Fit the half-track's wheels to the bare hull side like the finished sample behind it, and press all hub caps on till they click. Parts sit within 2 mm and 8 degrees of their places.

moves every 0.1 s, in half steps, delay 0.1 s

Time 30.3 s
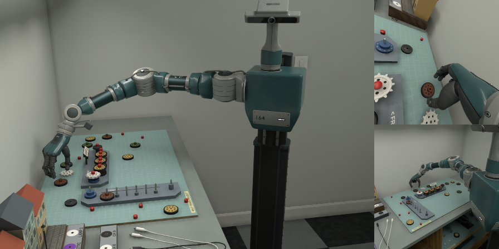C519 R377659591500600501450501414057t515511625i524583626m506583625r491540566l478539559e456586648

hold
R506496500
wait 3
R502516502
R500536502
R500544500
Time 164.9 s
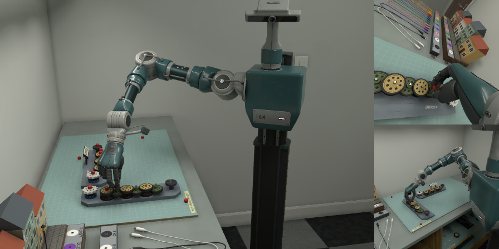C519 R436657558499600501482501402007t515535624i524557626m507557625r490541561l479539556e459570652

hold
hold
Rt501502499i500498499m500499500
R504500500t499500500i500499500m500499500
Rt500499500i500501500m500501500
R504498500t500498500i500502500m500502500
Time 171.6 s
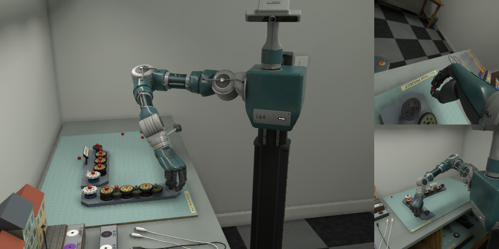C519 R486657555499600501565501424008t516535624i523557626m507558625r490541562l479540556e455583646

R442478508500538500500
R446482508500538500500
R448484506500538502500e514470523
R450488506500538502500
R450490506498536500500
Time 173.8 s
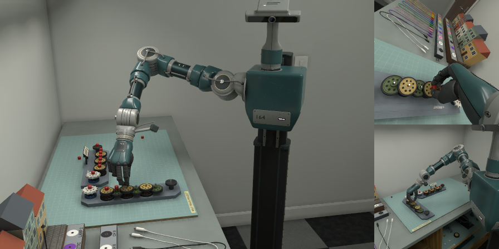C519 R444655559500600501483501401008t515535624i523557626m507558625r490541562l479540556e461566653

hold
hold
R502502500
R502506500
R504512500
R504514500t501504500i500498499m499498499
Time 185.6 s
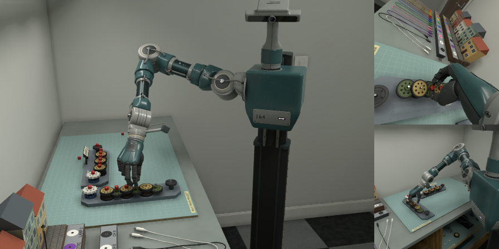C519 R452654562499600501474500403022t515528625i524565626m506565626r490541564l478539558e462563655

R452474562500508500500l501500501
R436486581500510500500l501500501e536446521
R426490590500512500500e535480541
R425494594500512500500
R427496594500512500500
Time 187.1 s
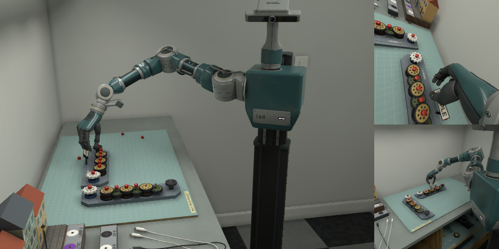C519 R399647625500600501444500417022t515528625i524565626m506566626r490541566l479539559e480568680

R424498590502512502500
R428498586500512502500
R441502573500510500500
R454510556502506500500
R472534532
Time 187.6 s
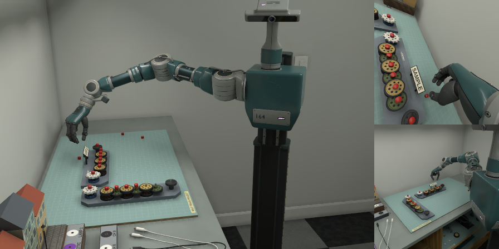C519 R382647646501600501436501423022t515528625i524565626m506566626r490541566l479539559e474576676

R487556513502502502500e478550480
R498566502
R502558500e491550487
R504534498
hold
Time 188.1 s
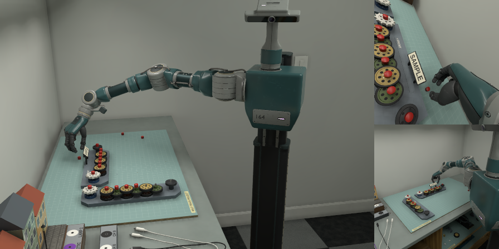C519 R379661650500600501435501424022t515528625i524565626m506566626r490541566l479539559e470586672

R504500498
hold
hold
R506504498
R508514497
R508524497
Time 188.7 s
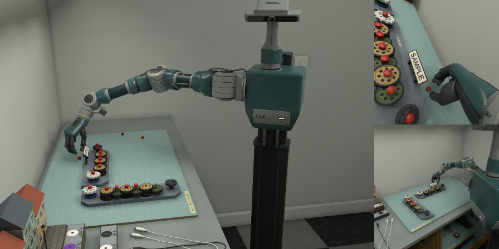C519 R379662650500600502435501424022t515528625i524565626m506566626r490541566l479539559e470588672

R506530498
R504526498e495532488
R504516498
R506506500
hold
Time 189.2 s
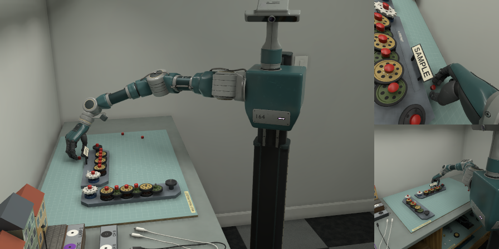C519 R379668650500600501435501424022t515528625i524565626m506566626r490541566l479539559e470593671

hold
hold
hold
R506498496
hold
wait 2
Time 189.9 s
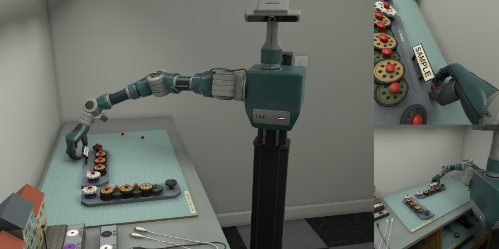C519 R379668650500600502436501424022t515528625i524565626m506566626r490541566l479539559e470593671

Rt500506500i500494500m500494500
hold
Rt500506500i500494500m500494500
Rt500506500i500494500m500494500
Rt500505500i500494500m500494500
Rt500501499i500497499m500496499
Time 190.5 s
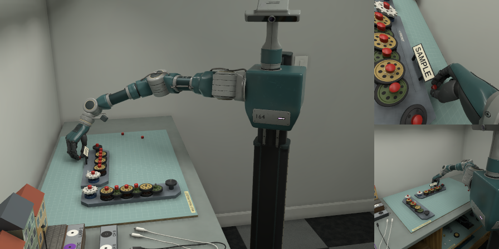C519 R379668650500600502435501424009t515535625i524558626m506558626r490541566l479539559e470593671

Rt500506498i499498499m500498498r500500499l500500499
Rr500500497l500500498
Rt500506498l500500497
Rr500500497
hold
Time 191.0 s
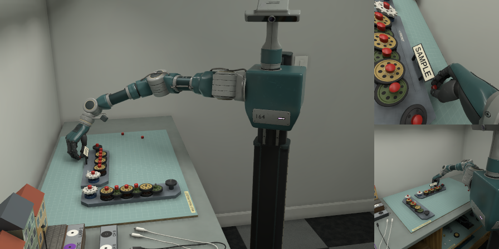C519 R379668650500600502435501424007t515535625i524557626m506557626r490541564l479539557e470593671

hold
R506462498
R506428498
R506406498
R508412497
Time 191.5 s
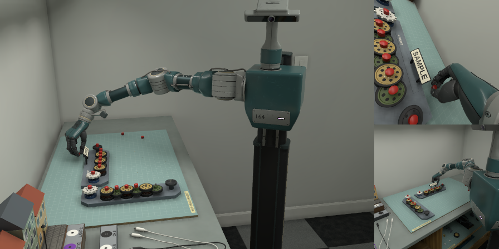C519 R379662649500600502436501424007t515535624i524557626m506557626r490540562l479539556e471589673

R517430485500498500500
R530454470500496500500
R552476444498490498500
R571488427498486498500
R582496416500484500500
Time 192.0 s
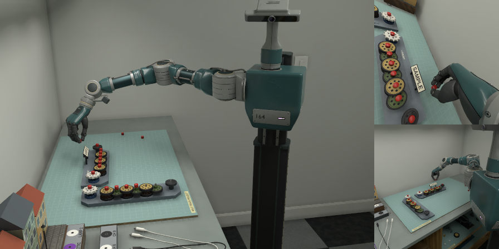C519 R385647644500600502438501422007t515535624i524557626m506557626r490540562l479539556e476582679

R584498414500482500500
R584500414500480500500
R582502414500478500500e506482504
R582502414500478500500e502484500
R584502412498478498500e498486496
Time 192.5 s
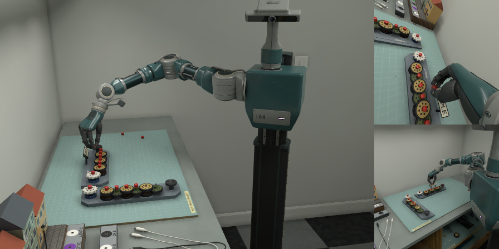C519 R405647623499600502451501413007t515535624i524557626m506557626r490540562l479539556e483576684

R584504412498476498500
R584504414500476500500
R582504414500476500500
R582504414500476500500
R582504414500476500500
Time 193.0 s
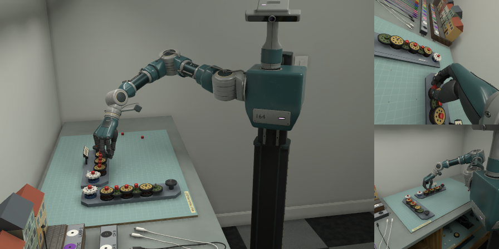C519 R425648602499600502470501405007t515535624i524557626m506557626r490540562l479539556e481571682

R584504412500478500500
R584504414500480498500
R584504414500480498500
R582504414498480500500
R580504416498482500500
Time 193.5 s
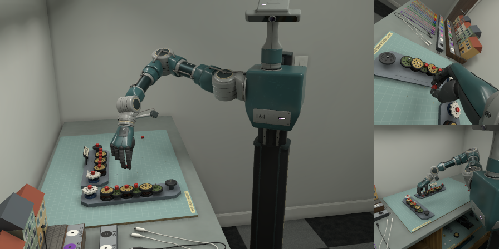C519 R445649580500600502488502401007t515535624i524557626m506557626r490540562l479539556e474570674

R573504426500486500500e463524459
R560506439500490500500
R539518461
R521530482
R510526495500498500500
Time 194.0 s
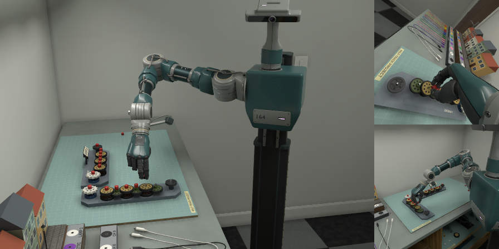C519 R460651563499600501499501400007t515535624i524557626m506557626r490540562l479539556e465575664

R504510500
hold
hold
hold
hold
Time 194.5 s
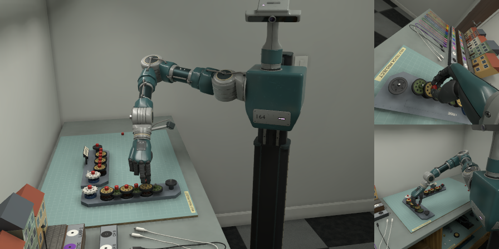C519 R461655563499600501500501400007t515535624i524557626m506557626r490540562l479539556e464575662

hold
R500500502
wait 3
R504502500
R504506498
R504510500
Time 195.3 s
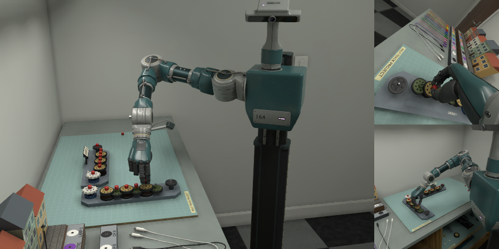C519 R461655563499600501500501400007t515535624i524557626m506557626r490540562l479539556e464575662

R502514500
hold
hold
hold
R504500500t500503499m500498499
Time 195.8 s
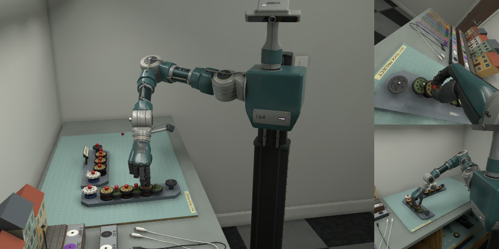C519 R461657563499600501500501400007t515535624i524557626m506557626r490540562l479539556e463576661

R504502500t500501500i500499500m500499500
Rt500499500i500501500m500501500
R502498500t500499500i500502500m500502500
Rt500498500i500502500m500502500
R502494500t500498500i500503500m500503500
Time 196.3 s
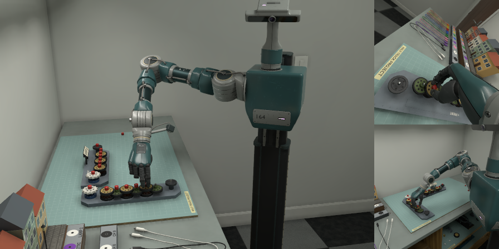C519 R461657563499600501500501400010t515534625i524559626m506559626r490540562l479539556e463576661

Rt500495500i500507500m500506500r500500501
R504492502r500500502l500500502
R502476504
R497460512r500500502
R482464531r500500502l500500502
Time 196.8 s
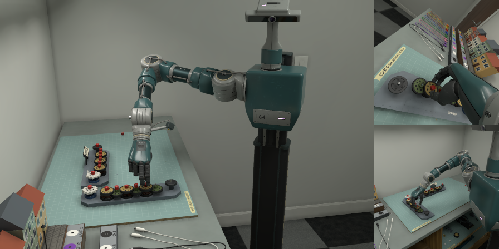C519 R461654563499600501500501400021t515529624i524566626m506565626r490540564l478539558e464575662

R466478555
R452492578l501500501
R445500594e548492557
R443506602500498500500e553506562
R448506604
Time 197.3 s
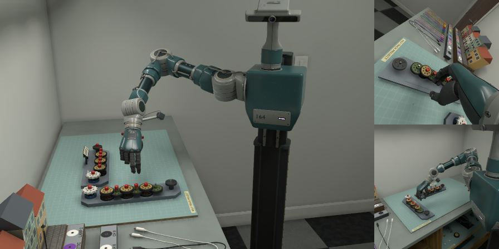C519 R452650578499600501500501400022t515529624i524566626m506565626r490540566l479539560e473570673

R452506606500496500500
R454506608
R458508611
R462508611500498500500
R468508613
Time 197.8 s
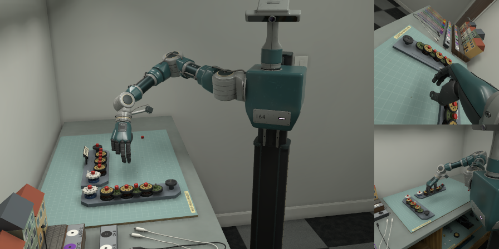C519 R438652608500600500502500400022t515529624i524566626m506565626r490540566l479539560e486574686

R472508612502496500500
R476508614
R481508616
R487508617500498500500
R491508617
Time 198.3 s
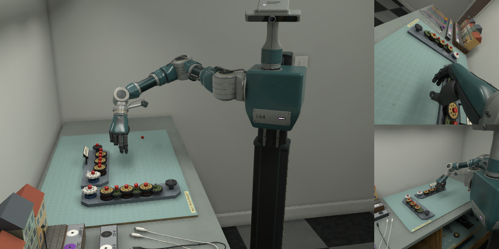C519 R432654637500600501504501400022t515529624i524566626m506565626r490540566l479539560e496580693

R497508617502496500500
R501508616
R505508616e515510507
R509508616500498500500e508508505
R515508615
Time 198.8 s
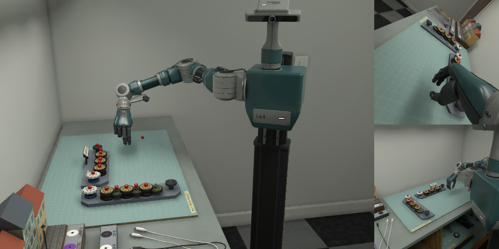C519 R431656667500600501506501400022t515529624i524566626m506565626r490540566l479539560e503584696

R519506615502498502500
R524506612
R528508612502498500500
R530508610e483520493
R530508602502498500500e479514490
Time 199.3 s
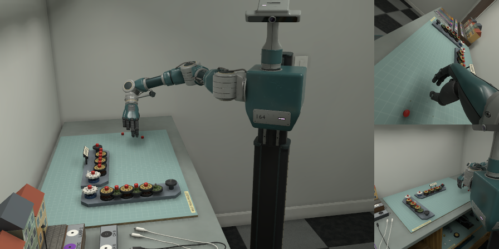C519 R436657693500600501507501400022t515529624i524566626m506565626r490540566l479539560e506587697

R528510582
R524514558
R512510529
hold
R502498496
